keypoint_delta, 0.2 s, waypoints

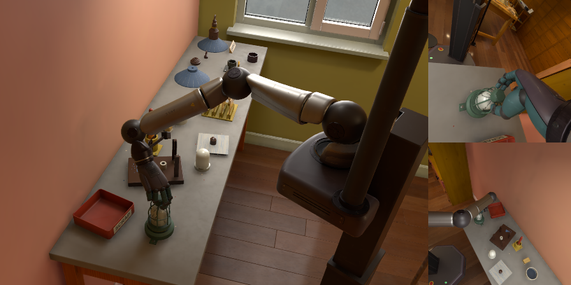R -105 993 982, 0 100 0, 63 0 -77, 41, tips 15 19 124, 24 74 125, 6 75 125, -10 40 66, -22 40 59. Base. Camera 1134, 4 61 79, 100 -7 0

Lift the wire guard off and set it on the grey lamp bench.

R500499501522500505479500493t500504500i500496500m501495500r500500500l501500499 B500500500
